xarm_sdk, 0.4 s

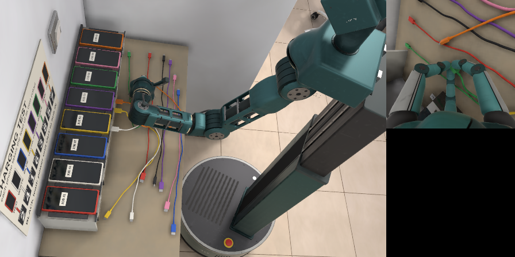R 540 0 27, 23 -52 -82, -33 75 -57, 5, tips 0 -9 150, 10 6 152, -11 6 152. Base. Camera 205 733 1228, 7 -49 -87, -89 -41 17
arm.set_servo_cartesian([540.0, 0.0, 26.6, -145.4, 0.2, -156.1])
arm.set_gripper_position(30)
arm.move_thumb(0.0, -9.4, 150.3)
arm.move_index(9.6, 5.5, 151.8)
arm.move_middle(-10.5, 6.1, 151.6)
base.move(0.0, 0.0, 0.0)

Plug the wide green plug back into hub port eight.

arm.set_servo_cartesian([539.3, -1.5, 25.8, -146.9, -0.2, -164.5])
arm.set_gripper_position(0)
arm.move_thumb(0.0, -8.1, 149.7)
arm.move_index(-3.3, 1.6, 144.9)
arm.move_middle(1.4, 2.1, 145.6)
base.move(-0.1, 0.0, 0.0)
